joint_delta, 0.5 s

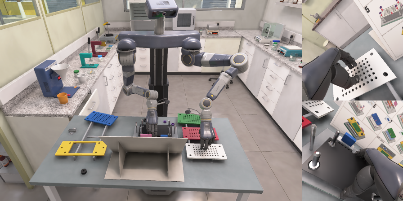R joints -4 -15 -38 113 -33 -69 43, 335 -21 37, 3 5 -100, 100 -1 3, 96, tips 14 -13 122, 21 111 122, 4 107 125, -12 109 121, -27 100 104. L joints 52 92 -131 101 25 -35 94, 506 248 77, 5 0 -100, -100 3 -5, 24, tips 15 -27 124, 23 -66 126, 6 -67 125, -10 -40 66, -21 -39 59. Torso joints 690. Base. Camera 1283 -4 854, -85 -4 -52, -3 100 -2

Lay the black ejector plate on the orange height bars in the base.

R500497504491498512503496t499525504i500483505m500490501r501492502l500502499 L500500500500500500499499t500500500i500499500m500499500r500500500l500500500 B500500500
